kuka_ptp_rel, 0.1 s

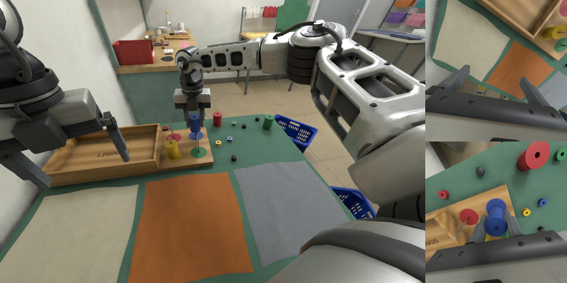R joints 102 29 -112 68 -74 79 60, 557 -203 75, 0 0 -100, -42 -91 0, 37. L joints 150 13 -136 109 -34 61 -125, 370 70 195, 0 0 -100, 0 -100 0, 110. Torso joints 330. Base. Head -28 42. Camera 114 -39 410, 66 -35 -67, -47 -88 0

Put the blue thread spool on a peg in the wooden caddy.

R: PTP_REL {A1 -0.19, A2 -0.01, A3 -0.05, A4 0.00, A5 -0.09, A6 -0.20, A7 0.02}
R: GRIP(27.8)
